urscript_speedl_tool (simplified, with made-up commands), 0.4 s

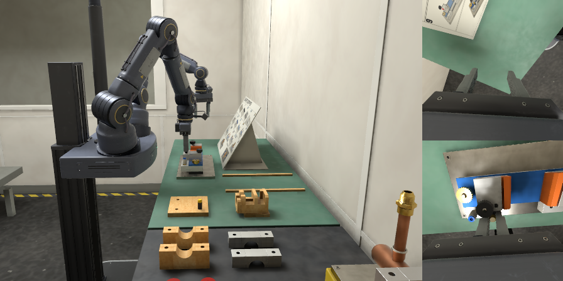R -111 380 1419, 0 100 0, 3 0 -100, 12. L -50 288 1751, 1 100 0, -91 0 -41, 60. Base. Camera 449, 0 24 97, 100 0 0

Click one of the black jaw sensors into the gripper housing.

right: speedl(in_tool([0.000, 0.000, 0.004, 0.00, 0.00, 0.00]), a=5)
right: rq_move(255)
left: speedl(in_tool([0.000, 0.000, 0.000, 0.00, 0.00, 0.00]), a=5)
left: rq_move(117)
set_base([0.000, 0.000, 0.000])
